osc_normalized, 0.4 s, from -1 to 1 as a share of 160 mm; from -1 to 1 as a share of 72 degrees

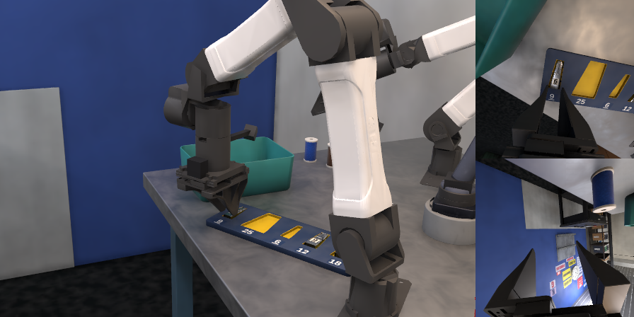R 359 -299 110, 90 10 -43, -15 98 -10, 75. L 356 158 29, 0 0 -100, -99 16 0, 24. Camera -82 981 453, 43 -84 -34, -89 -46 2

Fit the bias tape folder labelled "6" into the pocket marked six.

[0.000, 0.000, 0.000, 0.000, 0.000, 0.000, -1.00, -0.001, -0.001, -0.044, -0.002, 0.000, 0.006, 0.36]
